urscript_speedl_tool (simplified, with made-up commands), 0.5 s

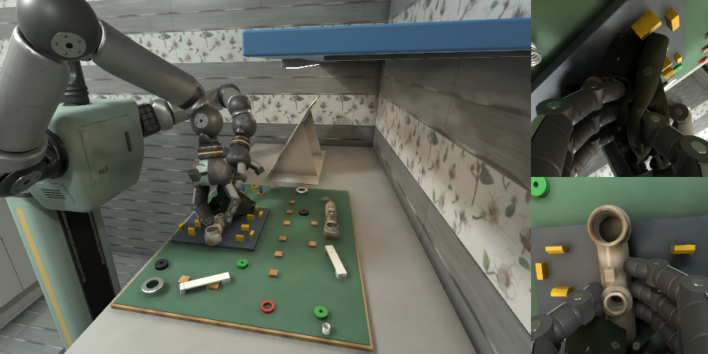R -121 348 602, 8 95 -29, -98 14 17, 21, tips 0 -22 145, 23 13 145, 0 17 146, -23 18 147. L -101 325 684, -14 65 -75, 60 -54 -58, 6, tips 0 17 145, 23 -5 146, 0 -8 147, -23 -7 147. Base. Camera 397, -1 37 93, 100 2 0

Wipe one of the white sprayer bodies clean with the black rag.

right: speedl(in_tool([0.000, 0.000, 0.000, 0.00, 0.00, 0.00]), a=5)
right: rq_move(242)
right: set_thumb([0.000, 0.000, 0.000])
right: set_index([0.000, 0.000, 0.000])
right: set_middle([0.000, 0.000, 0.000])
right: set_ring([0.000, 0.000, 0.000])
left: speedl(in_tool([-0.006, 0.005, 0.011, 0.00, 0.00, 0.00]), a=5)
left: rq_move(248)
left: set_thumb([0.000, 0.000, 0.000])
left: set_index([0.000, 0.000, 0.000])
left: set_middle([0.000, 0.000, 0.000])
left: set_ring([0.000, 0.000, 0.000])
set_base([0.000, 0.000, 0.000])
